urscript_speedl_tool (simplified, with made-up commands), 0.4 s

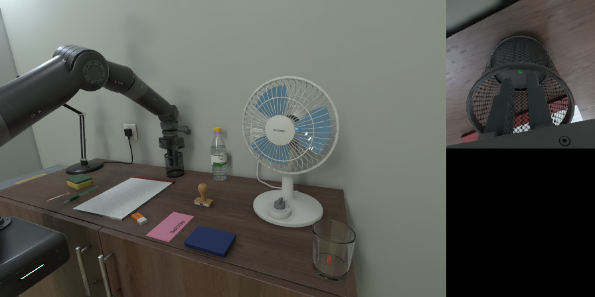R -236 328 974, 0 100 0, 84 0 -55, 16. Camera 383, -1 27 96, 100 4 0

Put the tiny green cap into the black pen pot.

speedl(in_tool([-0.025, 0.003, -0.197, 0.00, 0.01, 0.00]), a=5)
rq_move(125)
